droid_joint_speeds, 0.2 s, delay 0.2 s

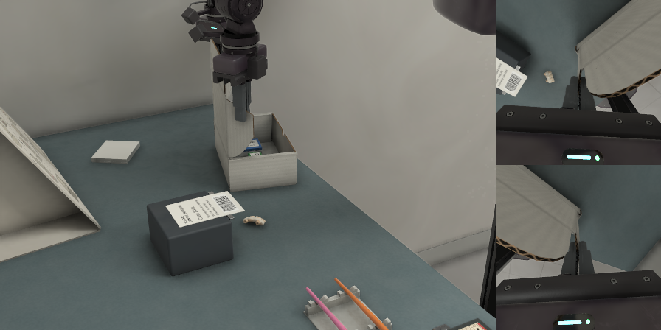R joints 101 40 -115 87 -73 9 -88, 537 -236 170, 0 0 -100, 70 -71 0, 2. L joints 99 7 -112 76 -71 13 -60, 524 8 171, 0 0 -100, -63 -77 0, 2. Torso joints 797. Base. Camera 634 1098 614, -9 -89 -45, -99 12 -3

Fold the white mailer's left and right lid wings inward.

[-0.02, 0.03, 0.02, 0.24, 0.10, -0.17, 1.62, 1.00, -0.15, -0.05, 0.18, 0.02, -0.08, -0.28, 1.46, 1.00, 0.013, 0.000, 0.000, 0.00]
